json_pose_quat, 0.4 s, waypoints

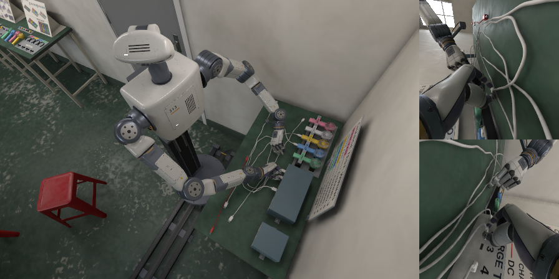R 547 198 50, 78 24 -58, -28 96 2, 2, tips 16 34 124, 16 58 125, 6 45 62, -10 43 56, -22 41 51. L 467 350 15, 71 -5 -70, 2 100 -5, 6, tips 15 -32 124, 16 -63 125, 7 -44 69, -10 -41 61, -22 -40 55. Base. Camera 647 -280 1214, -41 30 -86, 73 68 -11
{"right": {"position": [0.547, 0.198, 0.050], "rotation": [0.454, -0.120, 0.880, 0.074], "gripper": 0.002, "thumb": [0.016, 0.034, 0.124], "index": [0.016, 0.058, 0.125], "middle": [0.006, 0.045, 0.062], "ring": [-0.010, 0.043, 0.056], "little": [-0.022, 0.041, 0.051]}, "left": {"position": [0.467, 0.350, 0.015], "rotation": [0.384, 0.001, 0.923, -0.028], "gripper": 0.006, "thumb": [0.015, -0.032, 0.124], "index": [0.016, -0.063, 0.125], "middle": [0.007, -0.044, 0.069], "ring": [-0.010, -0.041, 0.061], "little": [-0.022, -0.040, 0.055]}, "base": [0.000, 0.000, 0.000]}

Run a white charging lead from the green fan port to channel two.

{"right": {"position": [0.548, 0.197, 0.050], "gripper": 0.000, "thumb": [0.020, 0.068, 0.108], "index": [0.024, 0.021, 0.101], "ring": [-0.010, 0.043, 0.055], "little": [-0.021, 0.041, 0.051]}, "left": {"position": [0.464, 0.351, 0.017], "rotation": [0.384, 0.009, 0.923, -0.032], "gripper": 0.010, "thumb": [0.015, -0.029, 0.125], "index": [0.015, -0.065, 0.125], "middle": [0.007, -0.043, 0.073], "ring": [-0.010, -0.041, 0.064], "little": [-0.022, -0.040, 0.058]}}
